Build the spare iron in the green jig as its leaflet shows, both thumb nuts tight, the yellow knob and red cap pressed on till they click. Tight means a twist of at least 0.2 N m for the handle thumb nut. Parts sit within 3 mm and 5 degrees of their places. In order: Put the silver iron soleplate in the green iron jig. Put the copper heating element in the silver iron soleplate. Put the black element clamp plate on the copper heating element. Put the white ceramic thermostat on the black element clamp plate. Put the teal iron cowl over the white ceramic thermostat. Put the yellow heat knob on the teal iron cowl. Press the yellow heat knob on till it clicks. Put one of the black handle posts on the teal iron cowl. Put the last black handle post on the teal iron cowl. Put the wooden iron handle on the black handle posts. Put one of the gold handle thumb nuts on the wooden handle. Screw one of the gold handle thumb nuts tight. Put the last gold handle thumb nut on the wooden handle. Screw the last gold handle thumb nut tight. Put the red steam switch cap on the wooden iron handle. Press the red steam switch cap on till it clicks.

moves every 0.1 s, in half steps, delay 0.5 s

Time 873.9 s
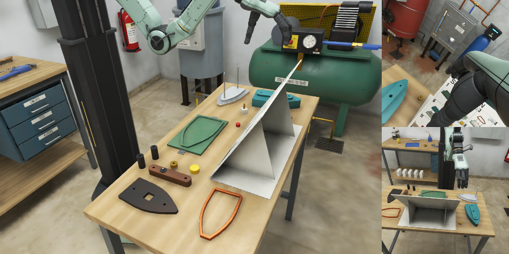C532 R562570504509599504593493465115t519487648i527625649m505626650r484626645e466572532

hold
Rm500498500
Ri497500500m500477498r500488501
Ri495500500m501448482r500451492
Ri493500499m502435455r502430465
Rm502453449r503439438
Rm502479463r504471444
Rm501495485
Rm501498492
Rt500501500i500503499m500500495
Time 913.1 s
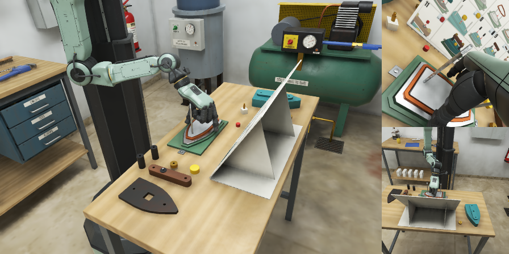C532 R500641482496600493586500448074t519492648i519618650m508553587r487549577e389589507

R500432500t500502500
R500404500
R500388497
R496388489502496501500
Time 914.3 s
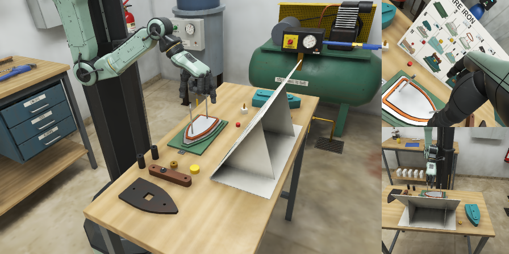C532 R497610475496600493591500457072t519494649i519618650m508552589r487549580e396590507

R467526422503462510500
R466526419504458511500
R465526411505450514500
R463528404503444515500
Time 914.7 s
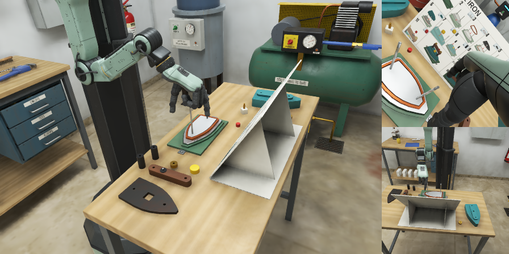C532 R490615460495600494597504478072t519494649i519618650m508552589r487549580e396590509

R457528402502442511500
R453528404500442503500
R449526406499444494500
R446524409500448490500
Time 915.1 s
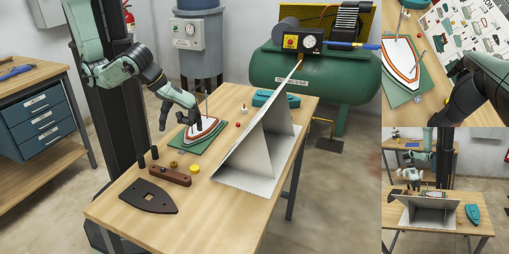C532 R482621442490599495599510509072t519494649i519618650m508552589r487549580e405590501

R449526416502454487500
R457526427502460487500
R462528434504466488500
R470530450503472490500
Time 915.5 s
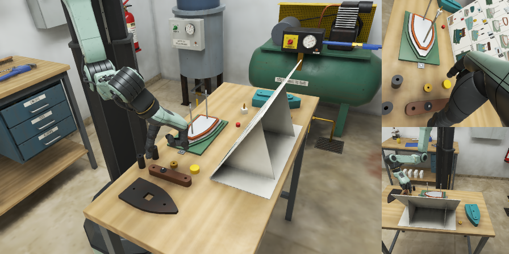C532 R473627421489599492585514551072t519494649i519618650m508552589r487549580e414586481

R480538470501482496500
R490534487498492499500
hold
R500502500
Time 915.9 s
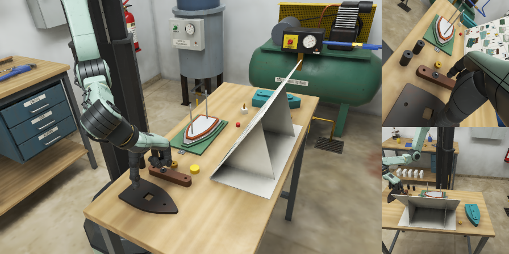C532 R463632405501600492567505575072t519494649i519618650m508552589r487549580e416579463

hold
hold
R498516499
R496532499502502501500
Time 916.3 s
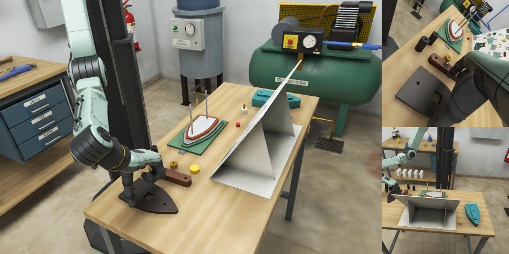C532 R459640397508600495555500584072t519494649i519618650m508552589r487549580e416573453

R496534499
R497524500
R500512500
hold
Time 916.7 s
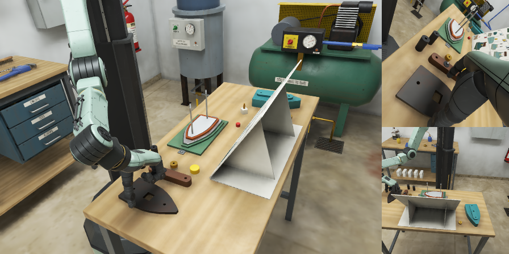C532 R459640397507600494555501584072t519494649i519618650m508552589r487549580e416574453

hold
R500504500t500502500i500498500
Rt500505500i500494500
Rt500508500i500491500
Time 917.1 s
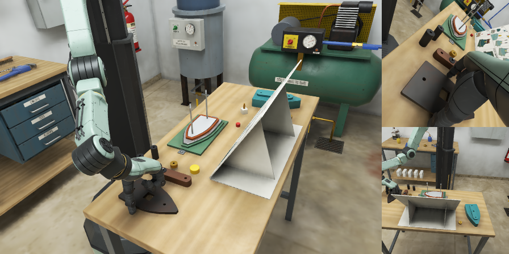C532 R458647397507600495556500583072t519494649i519618650m508552589r487549580e416573452

Rt500511500i500487500
Rt500513500i500487501
Rt501505501i501494501r500500499
Rt501507501i501490502m500500497r500500497
Rt501511501i501486501m500500496r500500496
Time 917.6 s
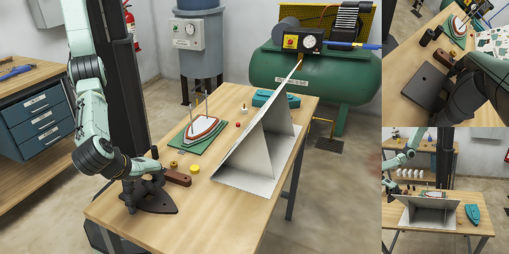C532 R458647397507600495556500583071t519495649i519618649m508552589r487549580e417572452

Ri501486501
Rt501512501i501486501m500500496r500500497
Rm500500496r500500497
hold
Rm500500496r500501497
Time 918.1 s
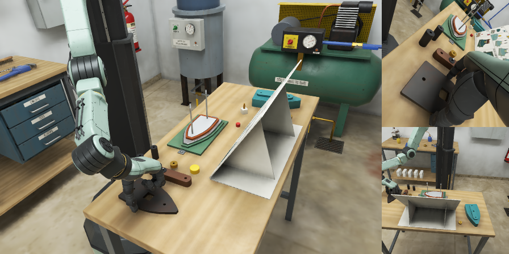C532 R458647397507600495556500583061t519502649i519611650m508552589r487549579e417573452

R497508500500506500500
R493508500500514500500m500500496r500501497
R486506499500524500500
R481506498499534502500t505511501m500501497r500501497
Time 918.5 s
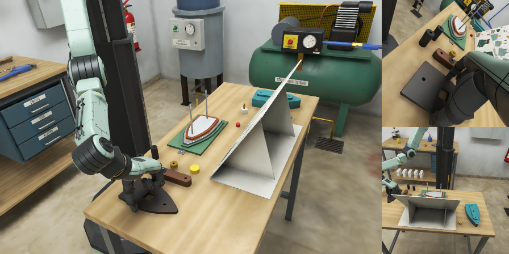C532 R458647397507600495555500583060t519502649i519611650m508553583r487549574e417572452

R477506497499538502500
R477506497500538500500t507510501r500501498
R478506496500540500500
R480506497499540502500
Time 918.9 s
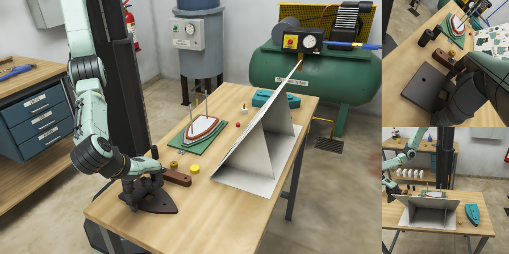C532 R458647397507600495558500582060t517503649i519611650m508553579r487550572e416573453

R477506497500540500500
R477506497500540500500
R477506497499540502500t507510501i499485501r500501499
R478506499500540500500
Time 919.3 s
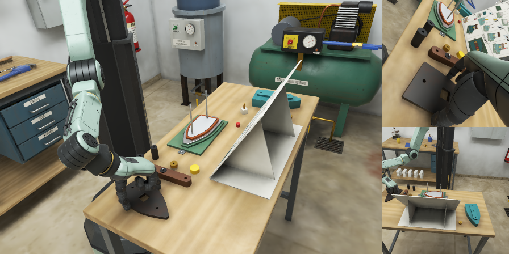C532 R454647397505600493577500563060t516504649i520612650m508554576r487551568e411578460

R477506497500540500500
R478506499500540500500
R478506499500540500500
R477506500500540500500
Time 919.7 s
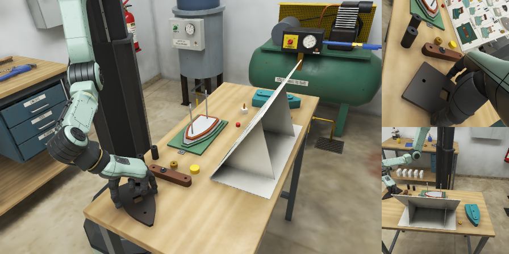C532 R450647396503600492592500539060t517504649i520612650m508554576r487551568e407582468

R476506499500540500500
R477506497500540500500
R478506499500540500500
R478506499500540500500
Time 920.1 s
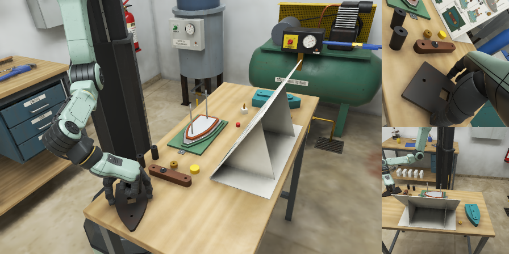C532 R446647395501600491599500515060t518503649i519612650m508554576r487552567e404585476

R477506497500540500500
R478506499500540500500
R478506499500540500500
R477506497500540500500
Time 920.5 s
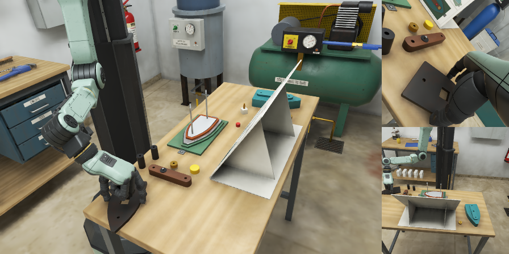C532 R441647394498600492599500483060t519503649i519612650m508554576r487552567e402588485

R477506497499540502500
R478506499499540502500
R478506499500540500500
R478506499500540500500t501510501
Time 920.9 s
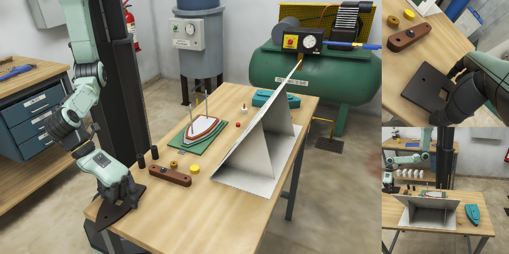C532 R437647394496600493590501456060t519503649i519612650m508554576r487552567e401589492

R478506499499540502500
R478506499499540502500
R478506499500538500500
R478504499500536500500
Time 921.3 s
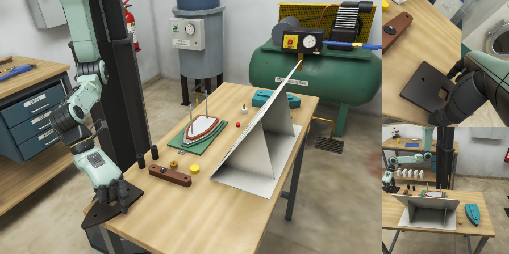C532 R433647393494600494574501432060t521503649i519611650m508554576r487552567e401590499

R478504499499534502500
R483504499499528502500
R488504499500518500500t500512500
hold
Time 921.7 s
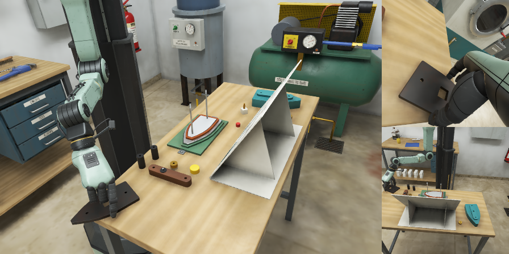C532 R429647393493600496551500414060t520503649i519611650m508554576r487552567e400590503

R497504500500504503500
R497504500
hold
R491504498500504500500
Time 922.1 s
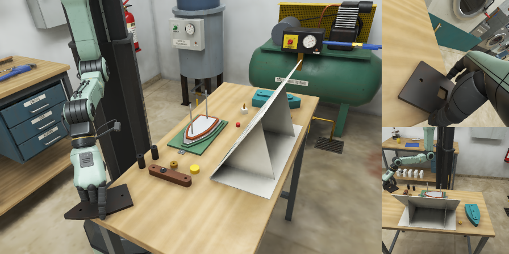C532 R425647392492600497530500405061t521502649i519610650m508554576r487552567e400590506

R484506495501510498500
R478506493503514500500
R479504491502514501500
R483502492499510502500t498512501i501487501
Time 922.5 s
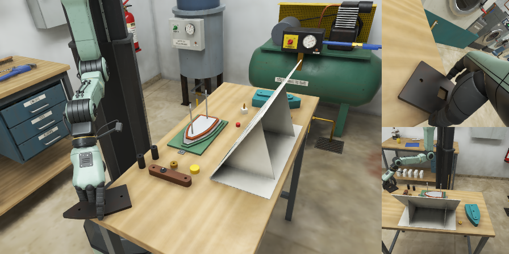C532 R425647392491600497527500404061t520502649i519610650m508554576r487552567e400590506

hold
R496502499
R497502500502502501500
Rt499506500i500494500
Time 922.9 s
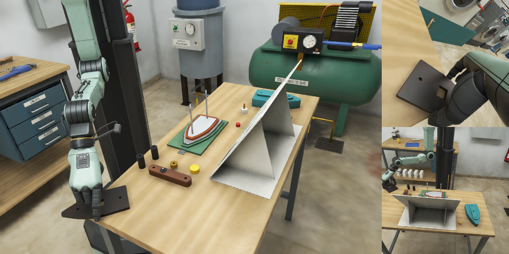C532 R422647392492600498522500402060t521502649i519610650m508554576r487552567e400590505

Rt501500500i499500500
R497502500500500500500t501499500
Rt500499500i500501500
Rt500499500
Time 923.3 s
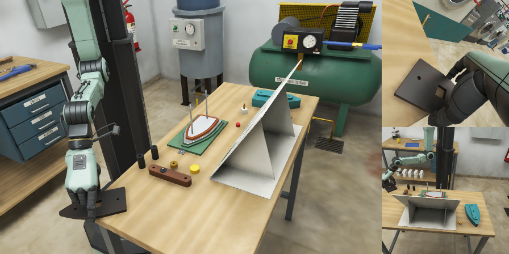C532 R420647391491600498518500402060t521502649i519609650m508554576r487552567e400590505

Rt500499500i501501500
Rt500495500i500505500m500500501r500500501
Rt499495500i500508500m500499506r500498505
Ri500505500m500500507r500498506
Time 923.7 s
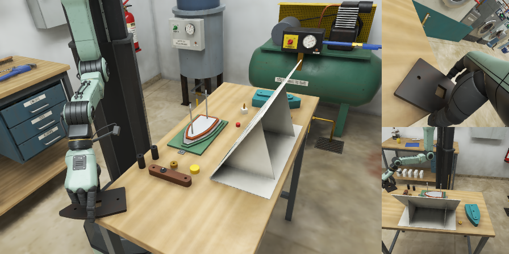C532 R420647391491600499517500402062t521501649i519610650m508554576r487552567e400590505

Rt499498500m500500507r500499506
Rt499499500m500500507r500499507
Rm500499506r500499506
Rr500498505
Rm500500502
hold
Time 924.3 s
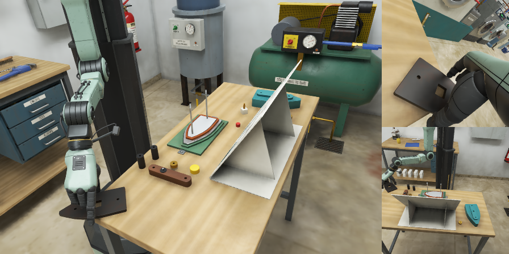C532 R420648391491600499517500401071t521495649i519618650m508553581r487550571e400590505

R507500500500496500500
R519502505500486500500
R519502505500484500500
R510500503
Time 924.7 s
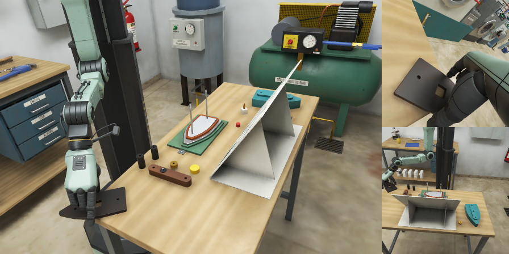C532 R420648391491600499517500401072t520494649i520618650m508552589r487549579e400590505

hold
R500500500
hold
Rt500503500i500496500
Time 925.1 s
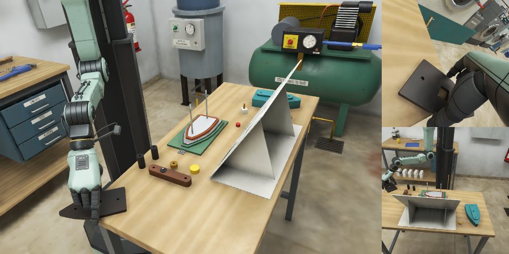C532 R423648391491600498524501403072t520494649i520618650m508552589r487548580e400590505

Rt500507500i500493500
Rt500509500i500497500
Rt499501500
Rt500504501i500494501m500500499r500500499
R500502500t500506501i500490501m500500498r500501498
Ri501491501m500500497
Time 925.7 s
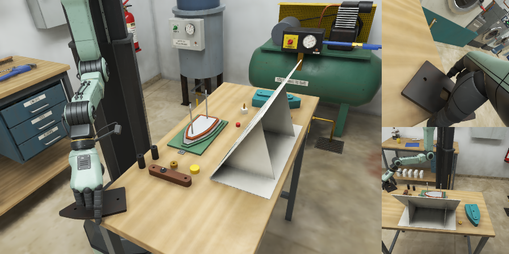C532 R423648391491600498525500403069t520496649i519616650m508552589r487548580e400590505

Rt500507501i501492501r500501498
Rt501508501i502492501m500500498r500500498
Rt500509501i501491501m500500498r500500498
Rt500510501i501490501r500500498
Rt500511501i501489501
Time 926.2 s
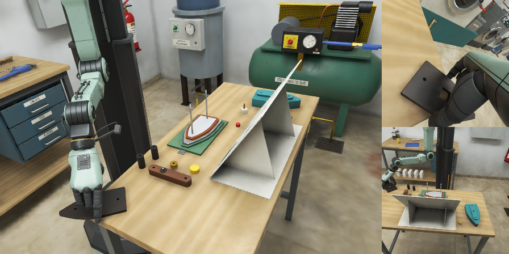C532 R423648391491600498525500403063t519500649i518611650m508553588r487549578e400590505

hold
Rt501513501i502487501m500500499r500500499
R505486504
R508454509502496501500t501515501i502485501m500500498r500500499
R528428526499490502500t501515501i501483501
R553430556500482503500t501511499i501489499
R575440577500476503500t501513498i501488498r500500499
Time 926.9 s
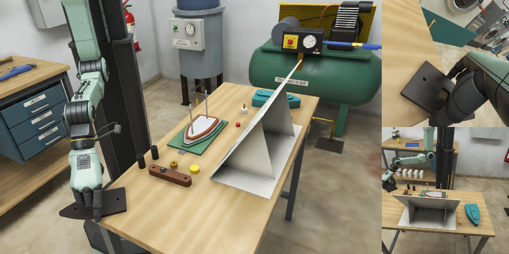C532 R423647391491600498525500403061t519501649i518610650m508553585r487549575e400590505

R579452581502476501500t499495498i499507499m500500507r500499506
R551474552503484500500
R517494518
Rt500496500
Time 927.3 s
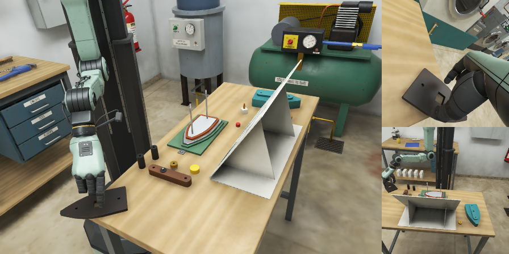C532 R428637396491600497530500405039t520515650i520595651m508553583r487549574e400590507

R498500499500500500500t500500501i499500500
R485500486500504500500t500497500i500503500
R464502468501510498500t500494500i500506500
R441504445501516498500t500491500i500509500
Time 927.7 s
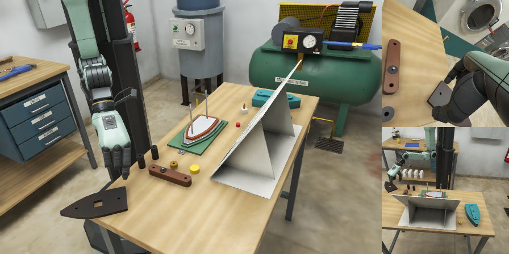C532 R441628409490599495543500410042t519514648i520598650m508552589r487548579e397590514

R424508432501520498500t500489500i500511500
R430522437500518497500t500489500i500511500
R448544456498514499500t500492500
R471554478
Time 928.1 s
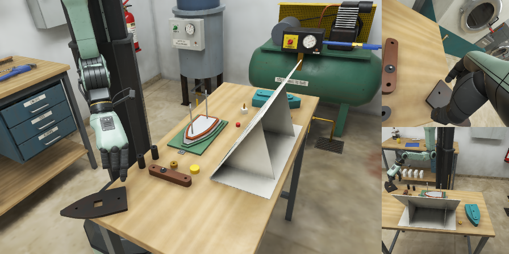C532 R438628406490599496541500409047t519511649i519601650m508553589r487548580e397590513

R492550494499502502500
R500532500
hold
hold
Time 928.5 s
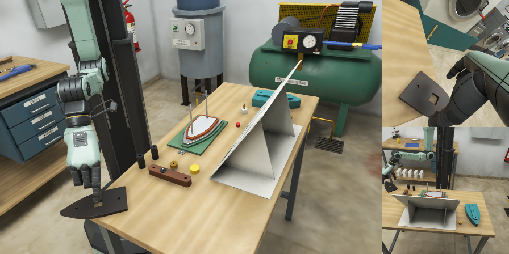C532 R424632393492600498529501404067t519498649i519615650m508553590r487548580e400590506

hold
R498516499
R497530498
R498530499
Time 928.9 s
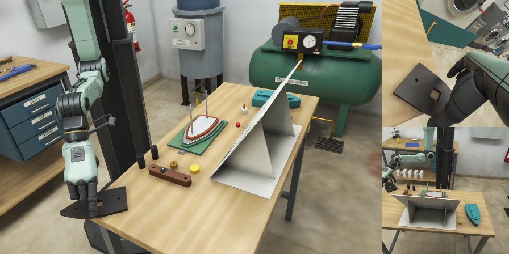C532 R421641392492600498527501404070t519495649i519617650m508553590r487548580e400590505

R500522500
R500512500
hold
R500500500
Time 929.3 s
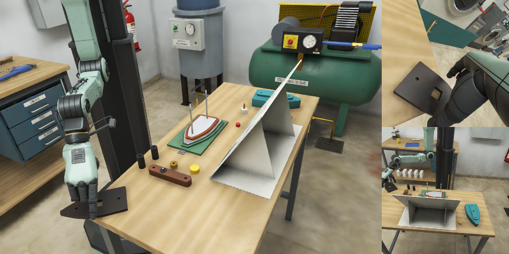C532 R421642392491600498527500404070t519495649i519617650m508553590r487548580e400590505

hold
Rt500501500i500499500
Rt500504500i500495500
Rt500508500i500492500
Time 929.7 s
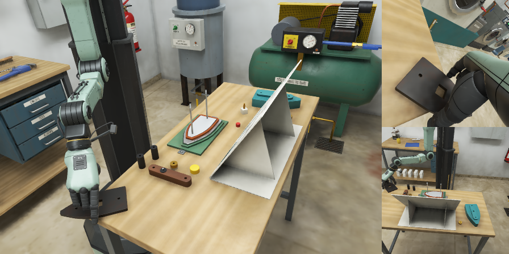C532 R421648391491600498527500404070t519495649i519617650m508553590r487548580e400590505

Rt500510500i500490500
R500502500t500511500i500491500
Rt500502501i501496501m500500499r500500499
Rt500510501i501489501m500500496r500500497
Rt501518501i502481501r500500496
Rt501519500i502480500m500500496
Rt501520500i502479500m500500496r500500496
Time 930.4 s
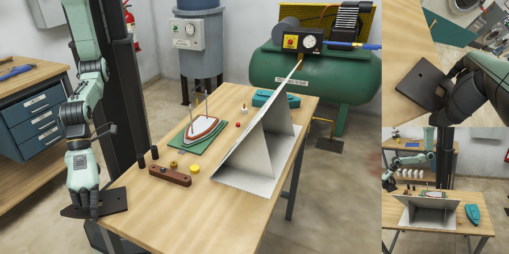C532 R421648391491600498527500404060t520502649i519610650m508553590r487548580e400590505

Ri501479500m500500496
Rm500500496r500500497
Rm500500496r500501497
hold
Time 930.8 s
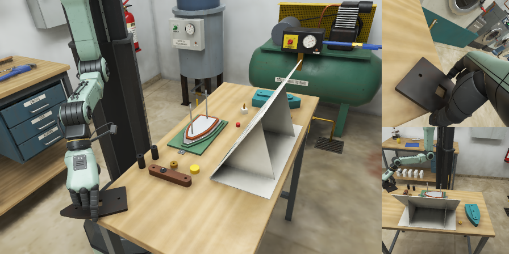C532 R421648391491600498527500404058t519503649i519609650m508553586r487548577e400590505

Rm500500497r500501497
R492500497m500501497r500501497
R485500493
R482498491500502500500
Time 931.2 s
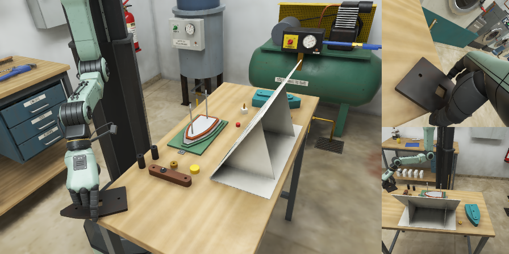C532 R421648391491600498527500404058t519503649i519608650m508553581r487548573e400590505

R483498489r500502499
R487500490
hold
R497498498
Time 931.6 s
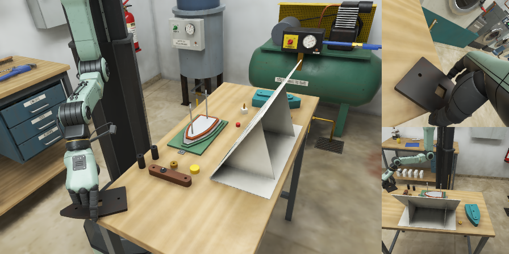C532 R420648391492600498527500404058t521503649i520608650m508553577r487550569e400590505

hold
Rt498515500i501485500
R498500499t499505500i500495500
R500500500t500499500i500501500
